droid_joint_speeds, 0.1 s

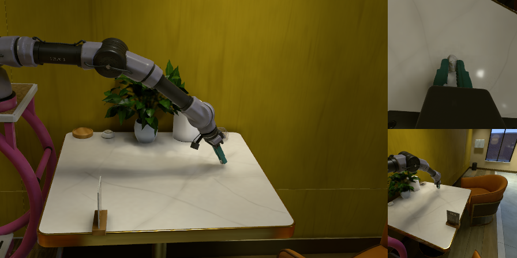R joints 10 83 16 47 -4 29 -46, 1090 -91 785, 45 21 -87, 42 -91 0, 12. Camera 724 -1682 1571, 14 92 -38, 99 -12 6

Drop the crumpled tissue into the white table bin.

[0.03, -0.19, 0.00, 0.23, 0.01, -0.05, 0.03, 0.86]
